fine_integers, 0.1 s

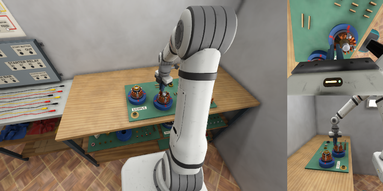R 529 -75 127, 0 -1 -100, -91 -40 0, 6. Base. Camera 1 137 680, 66 -11 -74, -17 -99 0
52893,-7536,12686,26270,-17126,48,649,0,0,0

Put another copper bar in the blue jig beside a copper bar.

52855,-7525,11453,26267,-17121,45,50,13,1,0
